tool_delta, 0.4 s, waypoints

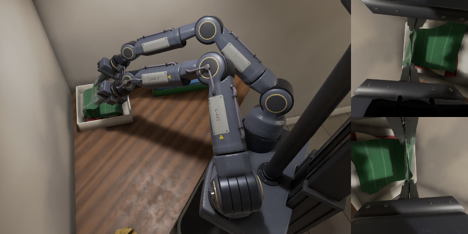R -304 768 786, -70 70 -11, -68 -71 -17, 2. L -283 769 682, -73 67 13, 69 71 18, 2. Base. Camera 889, 3 78 62, 100 -4 0

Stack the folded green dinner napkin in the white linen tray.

R500464499511500499501 L500535501490500497501 B500500500
